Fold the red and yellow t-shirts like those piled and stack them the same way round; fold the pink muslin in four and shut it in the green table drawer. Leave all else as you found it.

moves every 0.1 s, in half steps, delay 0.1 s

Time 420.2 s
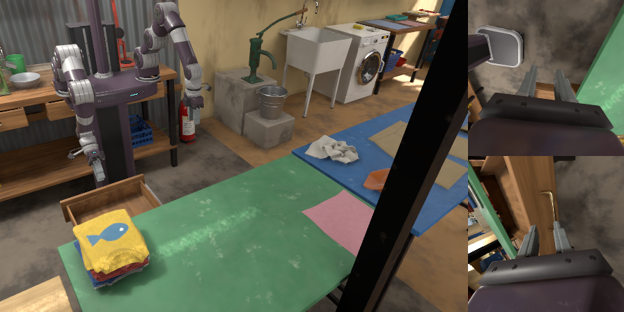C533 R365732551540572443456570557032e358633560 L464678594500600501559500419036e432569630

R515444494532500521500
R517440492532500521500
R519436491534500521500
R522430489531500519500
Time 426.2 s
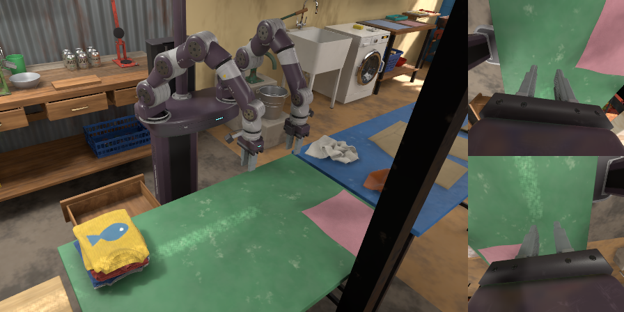C533 R527677508500600500441500581032e478575535 L574678542500600500559500419036e539569579

B544546500
B542544501
B539540501
B534535500
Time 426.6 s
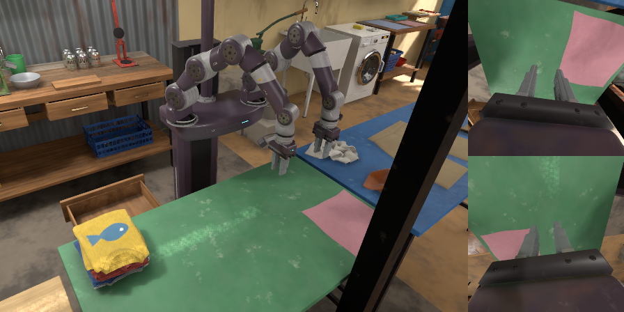C533 R555677505500600500441500580032e506575532 L602678538500600500559500419036e567569576

B528529500
B521522500
B514515500
B506507500
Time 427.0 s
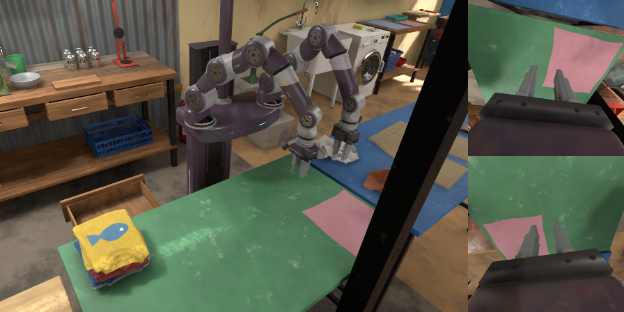C533 R571677503500600500441500580032e524575529 L618678536500600500559500419036e585569573

hold
hold
hold
hold
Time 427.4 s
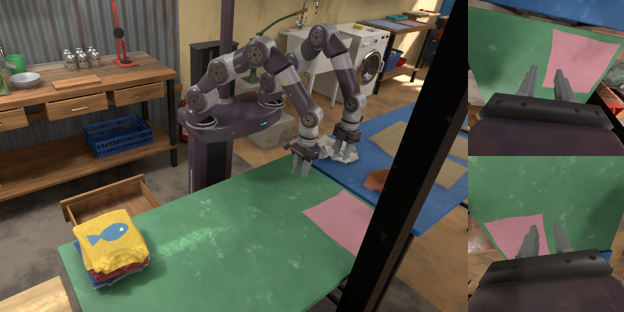C533 R572677503500600500441500580032e526575529 L618677536500600500559500419036e587569573

R506514501 L507514502500500500494
R511528503 L512528505
R516546506 L520544507
R522560505498500499500 L527558510498500499500
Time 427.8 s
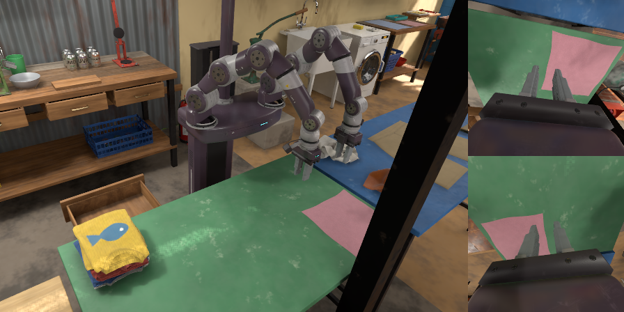C533 R574682503500600500441500580032e528577528 L621682537500600500559500419030e589571572

R524568505 L529564509
R524568505 L529566508
R521564501498502499500 L524564505
R518560500 L519562504499500496500
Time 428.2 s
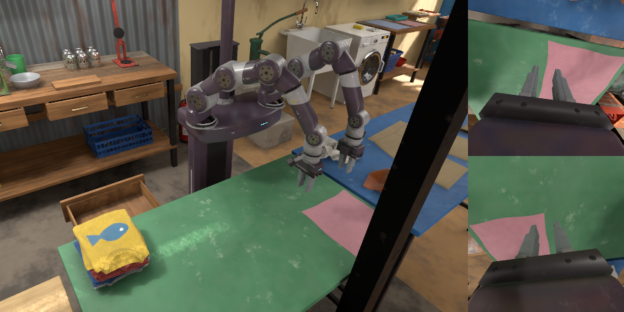C533 R580697504500600499441500581032e536588527 L627697539499600499559500419030e598580568

R518558498 L519560502
R518558498499500496500 L518560500
R516554498 L516556498498500499500
R512546497 L512550499
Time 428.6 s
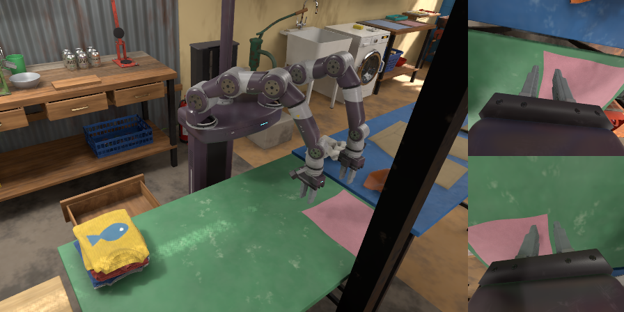C533 R584710504501600499441501581032e542599525 L632711539501600499559499419030e604592565

R505538497 L506540499
R501532498 L502532500
R498526500 L500526500
R498522500 L498522500
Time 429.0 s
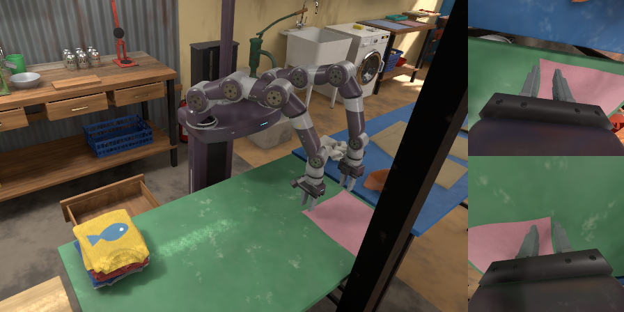C533 R586719503501600499441502581032e545608524 L634720539501600498559498419030e608600563

R498518500 L498516499
R498514500 L498514499
R498508500
R498502500 L498502500
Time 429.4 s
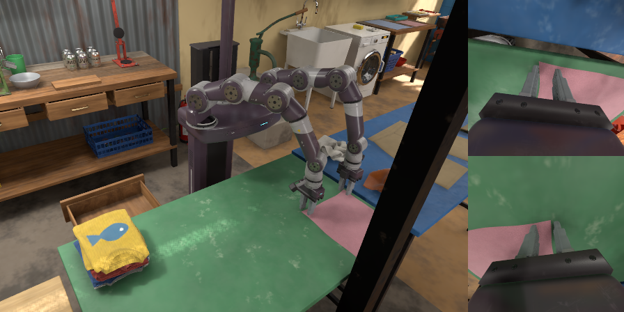C533 R586723503501600499441502581032e546612524 L634724538501600498559498419030e609604562

R496500501
hold
hold
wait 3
L496496499
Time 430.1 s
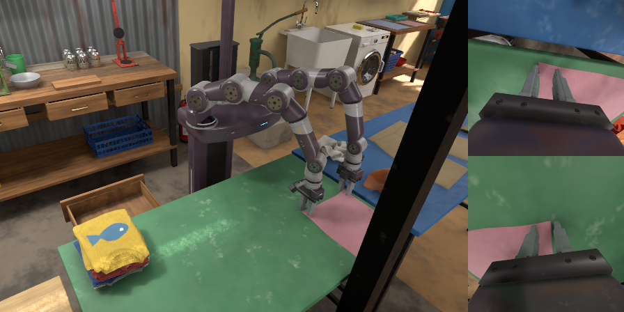C533 R586723503501600498441502581032e546612524 L634724538501600498559498419030e609605562

hold
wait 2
R498500500 L498500500
R498502500 L498502500
R498502500 L498504500
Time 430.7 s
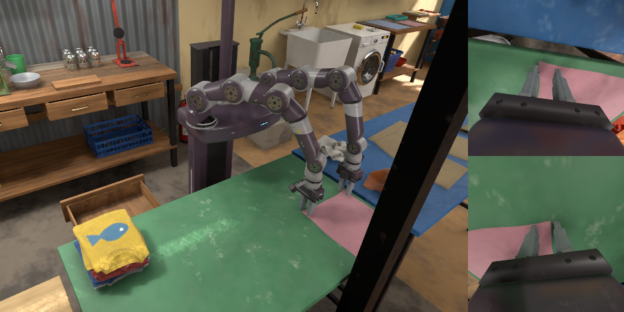C533 R586723503501600498441502581032e546612524 L633724538501600498559498419030e609604562

R498504500 L498504500
R498504500 L498502500
R498504500 L498504500
R498506500
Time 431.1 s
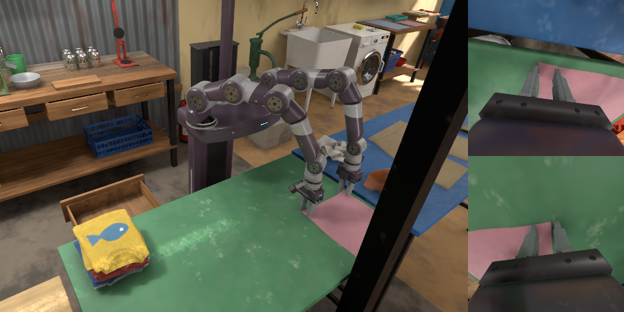C533 R586724503501600498441502581032e546613524 L633725538501600498559498419030e609605561

hold
R498504500
R498504500500500500500
hold
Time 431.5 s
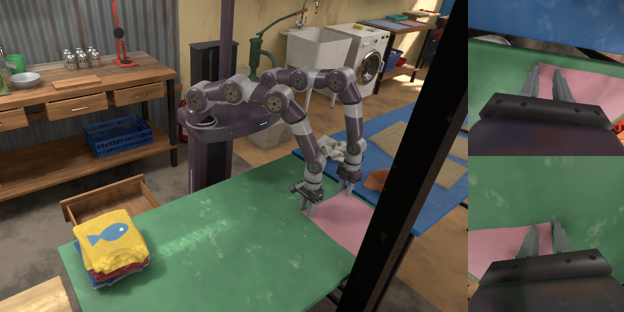C533 R586724503502600498441503581032e546613524 L633725538501600498559498419030e609606561

hold
R498504500500500500468 L498502500500500500470
hold
R496504501
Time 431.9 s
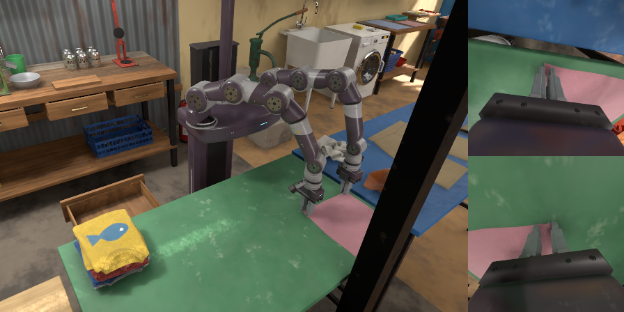C533 R586724503502600497441503581008e546613524 L634725538501600498559498419000e609606561

hold
L498502500
hold
hold
L498504500
hold
L498502500
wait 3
L498504500
hold
hold
L498488500
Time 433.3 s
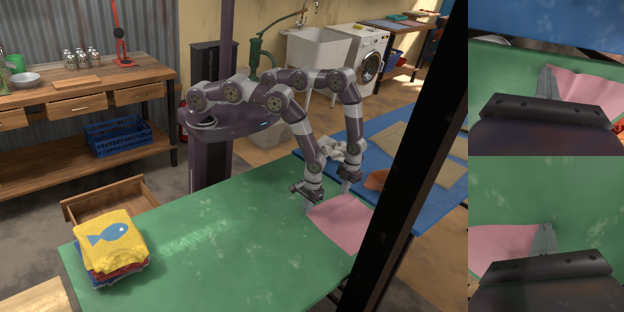C533 R586724503502600497441503581002e546613524 L634725538501600498559498419000e609606561

L498478500502500501500
L501480496505500503500
L504486491505500503500
hold
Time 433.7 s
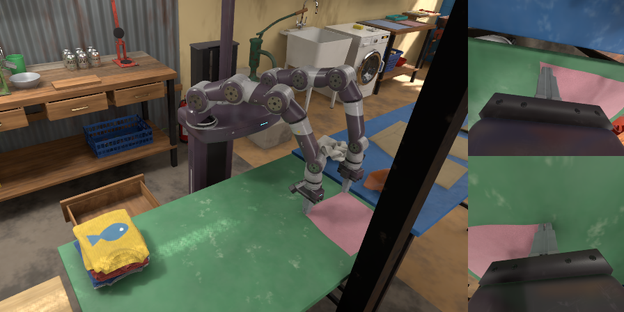C533 R586724503502600497441503581002e546613524 L634722538500600500559500419000e608604562

hold
hold
L498498500500500500532
hold
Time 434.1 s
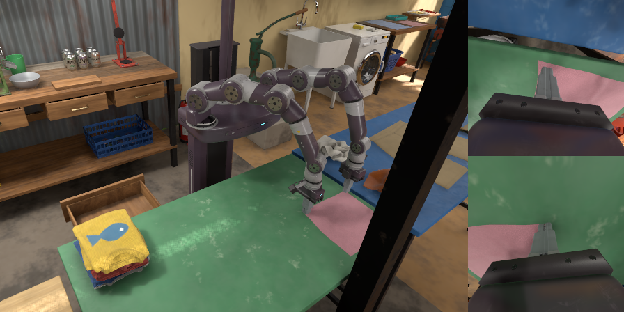C533 R586724503502600497441503581002e546613524 L634722537499600501559501419000e608604561

hold
hold
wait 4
L498502500
L500508498500500498500
